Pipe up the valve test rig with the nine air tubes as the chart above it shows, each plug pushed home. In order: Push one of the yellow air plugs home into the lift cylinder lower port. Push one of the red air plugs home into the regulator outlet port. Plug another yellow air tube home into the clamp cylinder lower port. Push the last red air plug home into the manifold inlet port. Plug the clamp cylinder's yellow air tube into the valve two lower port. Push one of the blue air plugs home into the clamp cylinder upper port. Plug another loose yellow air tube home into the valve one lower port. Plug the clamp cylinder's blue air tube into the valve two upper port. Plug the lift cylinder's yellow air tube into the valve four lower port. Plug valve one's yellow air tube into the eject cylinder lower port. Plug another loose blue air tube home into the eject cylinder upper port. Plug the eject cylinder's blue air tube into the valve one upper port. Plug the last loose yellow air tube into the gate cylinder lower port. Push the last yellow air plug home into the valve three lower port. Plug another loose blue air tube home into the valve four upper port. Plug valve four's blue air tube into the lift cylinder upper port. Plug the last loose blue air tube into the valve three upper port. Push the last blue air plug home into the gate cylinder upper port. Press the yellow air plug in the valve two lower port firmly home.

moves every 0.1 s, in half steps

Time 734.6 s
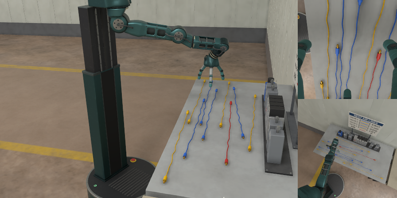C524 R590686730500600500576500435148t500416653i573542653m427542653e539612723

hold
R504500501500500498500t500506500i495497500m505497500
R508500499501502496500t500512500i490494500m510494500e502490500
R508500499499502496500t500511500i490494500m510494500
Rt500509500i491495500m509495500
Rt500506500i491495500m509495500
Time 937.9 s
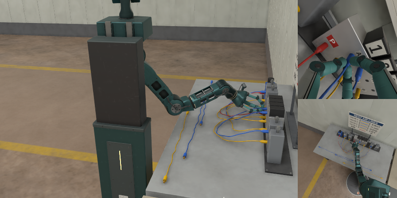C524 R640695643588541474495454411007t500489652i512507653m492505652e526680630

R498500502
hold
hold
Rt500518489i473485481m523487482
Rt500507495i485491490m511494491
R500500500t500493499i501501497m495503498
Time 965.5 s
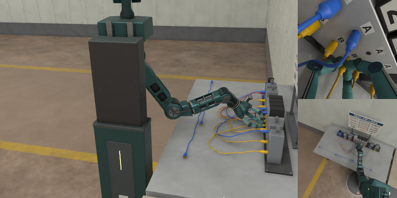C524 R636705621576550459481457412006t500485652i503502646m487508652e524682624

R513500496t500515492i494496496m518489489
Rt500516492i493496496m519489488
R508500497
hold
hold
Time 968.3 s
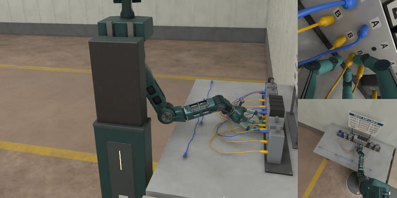C524 R632708623587541474494455411022t500482653i517510653m484509652e516687621

Rt500506500i495497500m504497500
Rt500506500i495497500m504497500
Rt500506500i495497500m504497500
Rt500506500i499499500m505497500
Rt500501499i500500499m505497500
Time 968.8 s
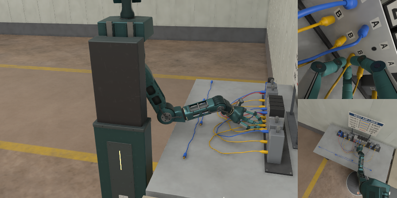C524 R632708623588540474495454411011t500489654i513508654m488507653e515687621

Rt500507497i492495496m507496497
Rt500515492i481489490m516491490
Rt500518491i477487487m520489486
R500500500t500517491
Rt500519489i476486484m522488484
Rt500516491i479488487m519489487
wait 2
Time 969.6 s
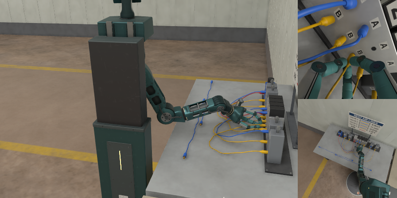C524 R632708623588540474494454411007t500490653i512507653m490506653e515687621

R506500499
R512498498
R519498494t500518490i478487485m520488485
R525498491t500520488i475486483m523487483
R530500490t500521487i473484481m525486481
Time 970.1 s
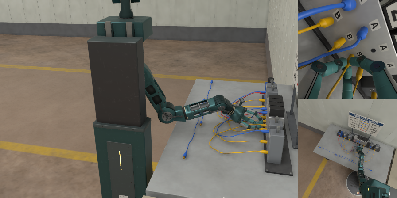C524 R633707622588540474495454411006t500491652i512507653m490506652e517686621

R532502488t500522486i472484480m526485480
R523500491500500500500
R521500493
R508500497
R498500500
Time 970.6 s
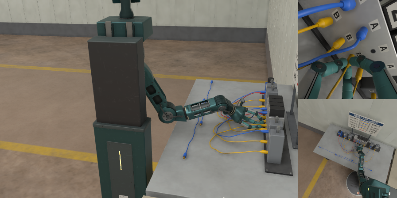C524 R634707622588540474495454411006t500491652i512507653m490506652e517686621

R498500502
hold
Rt500520488i474485482m524486482
R498500500t500516492i479488487m519489488
Rt500515492
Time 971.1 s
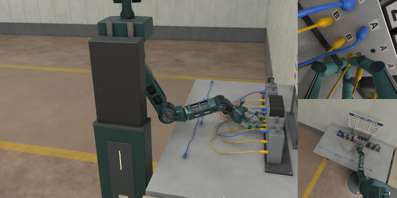C524 R633707622588540474495454411006t500491653i512507653m490506652e517686621

R500500500t500509494i486492491m512493491
Rt500496498i498499497m500500497
Rt500487500i507504500m491505500
R500500500t500486501i509505500m490506501
Rt500489501i509505500m489506501
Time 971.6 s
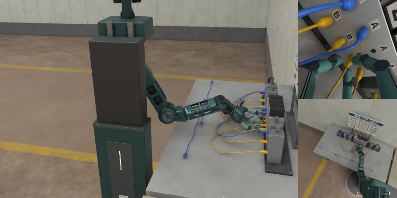C524 R634708622588541474495454411022t500480652i517510652m484509652e517686621

Rt500496500i504503500m495503500
hold
Rt500501500
Ri499500500
R498498502m500500501
R492494503
R483490506
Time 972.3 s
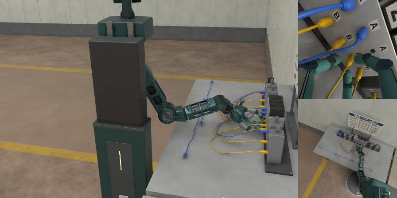C524 R633707622588541474495454411031t500477652i520512652m479512652e516686621

R469480508m501500500
R458470513500502500500
R447458521502512502500
R440448531501526504500
R432448542501536506500
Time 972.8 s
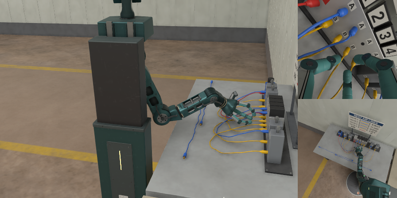C524 R623700626586542470491455411030t500477652i520512652m480512653e509689623

R427452551503538506500
R420458558503540504500
R413464563503540504500
R411476567503538504500
R408486569503536504500
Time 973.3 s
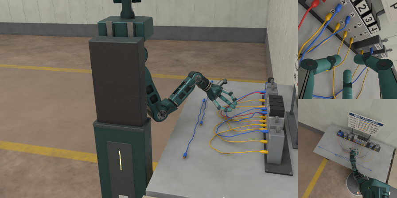C524 R600689641567547443462456419030t500477652i520512652m480512653e505690634

R408498571503534504500
R410508571503534504500
R412522569503536504500
R415534566505538505500
R424544557506538503500
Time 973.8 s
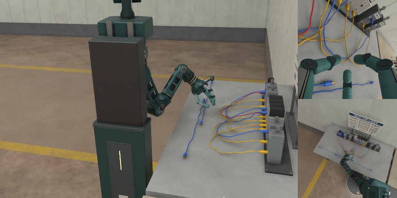C524 R575692658545552427440457433030t500477652i520512652m480512653e501688645

R436548546506536503500
R451550532506532503500
R467546520506528503500
R483538508504520502500
R494526499502510502500
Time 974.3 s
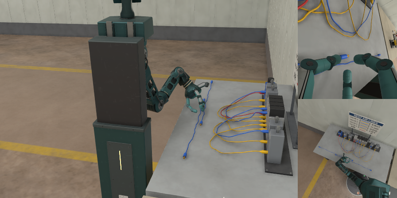C524 R563704665523555420425458449030t500477652i520512652m480512653e501686651

R498514498502504500500
hold
hold
hold
R502502486
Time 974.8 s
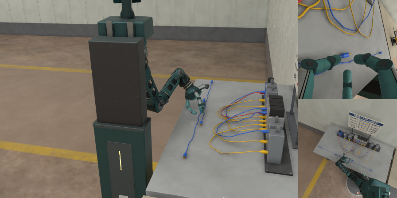C524 R563706665522556420424459450030t500477652i520512652m480512653e501686651

R506506471
R506512454
R507518448
R506528456
R504534472
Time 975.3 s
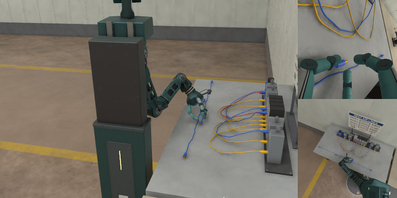C524 R565710655522556420424459450030t500477652i520512652m480512653e498689643

R502532486
R501526496t500503500i498499500m503498500
R500516500t500508500i494496500m508496500
R500510500t500506500i495497500m505497499
R500508500t500504498i494497498m506496497
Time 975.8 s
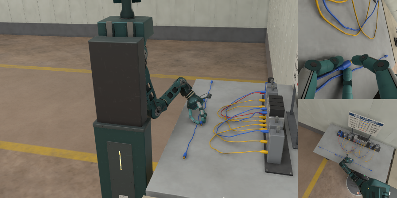C524 R565715653522556420424459450020t500482653i516509652m484509653e497690641

R500508500t500510495i487493494m514492493
R502508500t500516492i482490489m520489488
R502508500i485491491
Ri492496495m517490490
Ri495497497
hold
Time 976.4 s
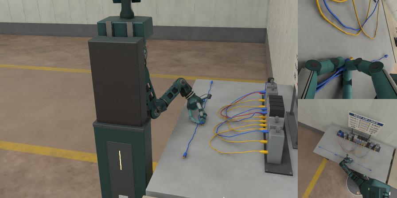C524 R565716653522556420424459450006t500485651i503502645m488507651e497690641

hold
R502498500500498500500
R502486498500494500500
R502470496500486500500
R505454493498478500500
R512440485498470500500
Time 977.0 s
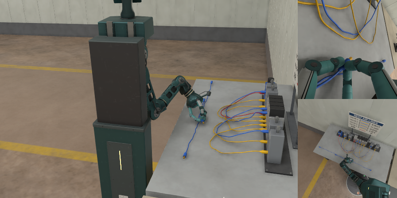C524 R566711652529556422429458443006t500485651i503501645m487507651e496691639

R523430477498466500500
R537428466498462500500
R550428458498462498500
R561436449498462498500
R570444441498462498500
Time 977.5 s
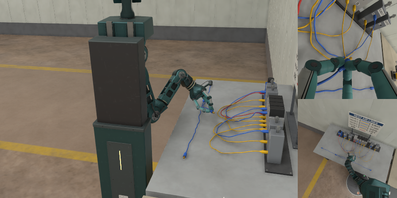C524 R577693644553555436451458424006t500485651i503501645m487507651e496692633

R579458436496462498500
R583468432496464498500
R588482431498464498500
R587494433498462498500
R585504436498460498500
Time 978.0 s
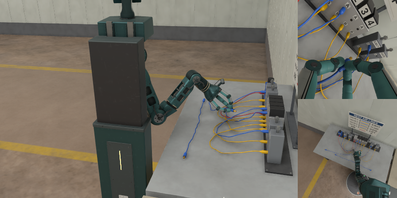C524 R599686627573553456478457412005t500485651i503501645m487507651e504691626

R582512442500460498500
R579518448500462498500
R572522455498462498500
R561522466498464498500
R550520474500470498500
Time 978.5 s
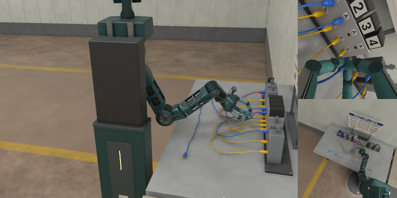C524 R619690615584551482507457410005t500485651i503501645m487507652e515687616

R534516484500478498500
R521510491500488500500
R510504497
hold
R500500500500500500500
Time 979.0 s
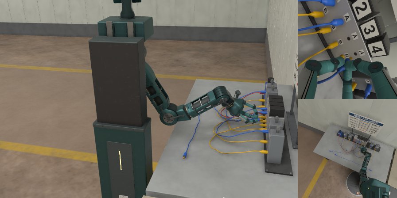C524 R625693613586551491517457411005t500485651i503501645m487507652e520684613

hold
R500500498
R506500497
R515500496500502502500
R517500496501504504500
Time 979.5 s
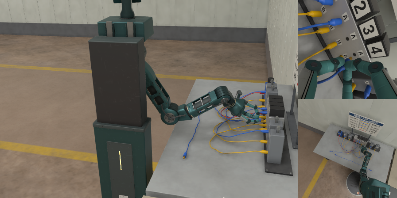C524 R627693612585552491516457411005t500485651i503501645m487507652e521684612

R517498496
R515498496500502502500
R513498496
R512500498
R510500497
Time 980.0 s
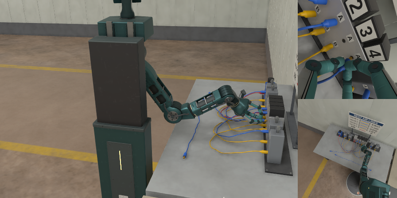C524 R630693611584553490515458411005t500485651i503501645m487507652e525681612

R510500497
R508500497
R508500497t500511495i498499499m515491491
R508500497t500513494i497498499m517490490
R510500497i496498498m518490489
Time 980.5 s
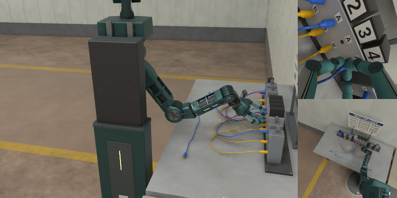C524 R632693611584553490516458411005t500485651i502501645m487507651e526680612

R511500495
hold
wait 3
Rt500508497i498499499m510494495
R502500500t500501500i499500500m501499500
Rt500499500i501500500m499500500
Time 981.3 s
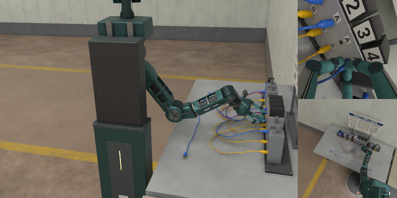C524 R632693610584553490516458411006t500484652i502501645m487508652e527680611

Rt500499499i502501500m499501499
Rt500498499i503502500m499501499
Rt500498500i503502501m498501500
Rt500494500i510506503m494503500
Rt500494501i512507506m494503501
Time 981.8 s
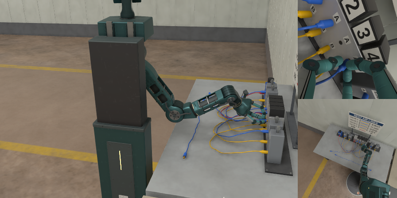C524 R633693610584553490516458411014t500480652i506504646m484509652e527680611

R498500500t500496501i512507506
Ri509505504
hold
R500500500i503502501
hold
hold
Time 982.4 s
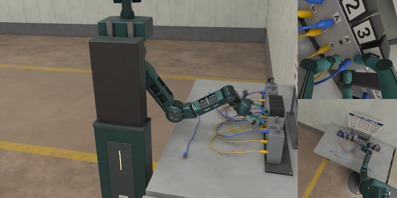C524 R632693610584553490516458411031t500476653i520512652m479512652e527680611

R494504503499506494500
R489508505500514488500t500503500i498499500m502499500
R485512506498518486500t500505500i496498500m504498500
R487510506496516485500t500505500
R489512505496514487500t500505500i496498500m504498500
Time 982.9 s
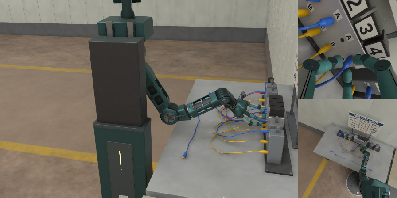C524 R630694611587545480502455410024t500480653i517510652m482510652e519685615

R492512503497512492500t500505500i496498500m504498500
R494508501499508496500t500505500i496498500m504498500
Rt500505500i496498500m504497500
R500502500t500505500i500500499m504497500
Ri500500499m505497500
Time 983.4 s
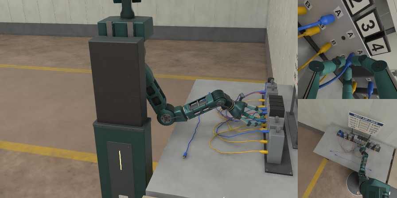C524 R629696611587541474495454411013t500487653i515509653m487507653e516686616

Rt500500499m505497500
R500500500m505497500
Rt500505498i495497498m505497497
Rt500514494i485491492m514492490
Rt500517492i480488488m518489486
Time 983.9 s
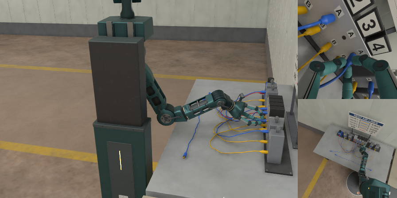C524 R629696611587541474495454411009t500489652i515509652m492505652e516686617

hold
Rt500515492i480489488
Ri479488488
Rt500515491i479488487m518490487
Rt500516491i478488486
Ri478488486m519490487
R504500499t500517490i477487485m519490486
R510498497m520489486
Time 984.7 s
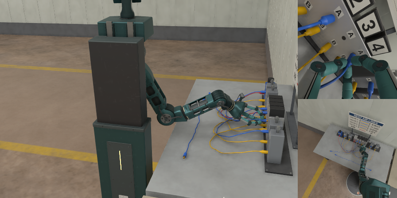C524 R629696611588541474495454411007t500491652i515509652m493504651e516686616

R517498494t500518489i475487484m521489485
R523500493t500520488i473485482m523488483
R528502489i473486482m523488483
R530502490i474486482m523488483
Rm523487482
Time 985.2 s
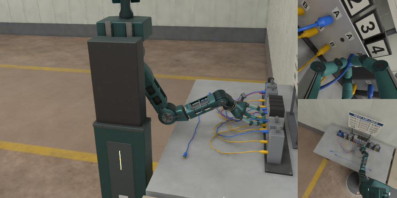C524 R631696611587541474495454411007t500491652i515508652m492504651e518685616

R517500494
R506500497
R496500501
R494500501
R496498501500500500500
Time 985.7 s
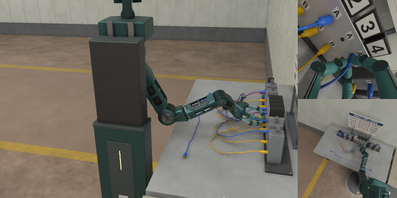C524 R631696611588541474495454411007t500491652i515509652m493504651e517686616

hold
hold
R498500500t500510495i486492493m512493492
R500500500t500499500i499500500m501500500
Ri501500500m499500500
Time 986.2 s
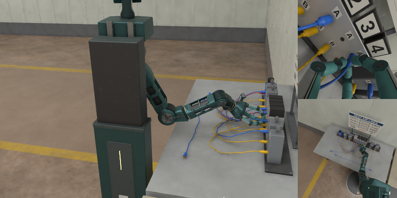C524 R631696611588541474495454411007t500491652i515509652m492504651e517686616

R498498500t500499500i501501500m499501500
R492494503t500499499i501501499m499501499
R481488506t500498499i502501499m498501499
R468478510t500489500i507504500m491505500
R456470516500498500500m490506501
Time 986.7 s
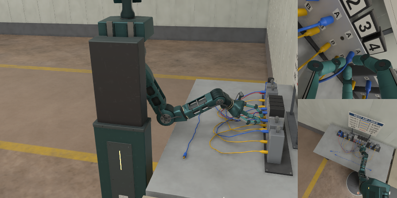C524 R627693612588541474495454411017t500485652i519511652m489507651e515687617

R452462528500488500500i504502501
R452460542502476502500i499500500
R460464561501466504500t500499500i497499500
R466474578499464504500
R470484591499464504500
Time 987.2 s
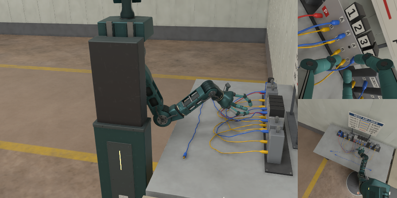C524 R615684625590543493515455412030t500477652i521512652m480511652e511688618

R473492599499464504500
R477498602499466504500
R478502604499468504500
R479506602499468504500
R481508600499468504500
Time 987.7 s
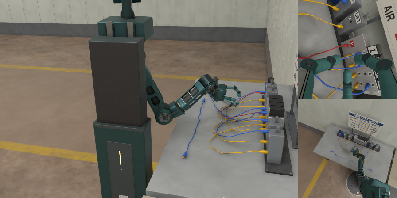C524 R609684653587546520542455421029t500477652i520512652m480511652e512688623

R481512600499466506500
R481514598499464506500
R485516587499466504500
R489514573499468504500
R491514555500474502500
